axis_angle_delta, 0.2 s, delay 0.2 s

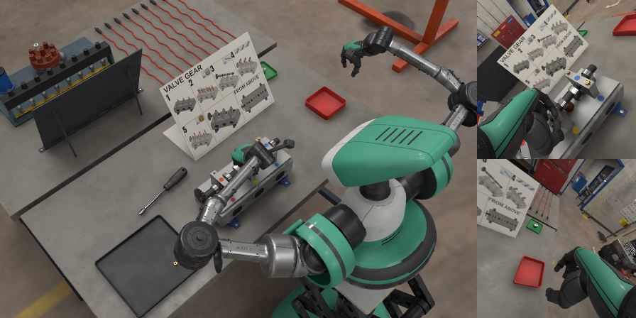R 472 -400 252, -1 0 -100, 97 -26 -1, 22, tips 15 21 124, 16 72 125, 6 44 74, -10 40 66, -21 39 60. L 430 93 154, -2 -1 -100, -97 26 2, 0, tips 17 -35 106, 19 -56 108, 6 -44 63, -10 -42 56, -22 -42 51. Base. Camera -257 697 1404, 47 -38 -80, -65 -76 -2

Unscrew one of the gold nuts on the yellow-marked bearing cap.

right position: 0.0 -0.1 0.0; rotation: 1.00 -0.01 0.06 0.1; thumb: 0.0 0.0 0.0; index: 0.0 0.0 0.0; middle: 0.0 0.0 0.0; ring: 0.0 0.0 0.0; little: 0.0 0.0 0.0
left position: -0.3 -0.1 0.0; rotation: 0.03 -0.01 1.00 52.1; gripper: 0.0; thumb: 0.1 -0.6 -0.3; index: 0.1 0.7 -0.4; middle: 0.0 0.0 0.0; ring: 0.0 0.0 0.0; little: 0.0 0.0 0.0
base: 0.0 0.0 0.0
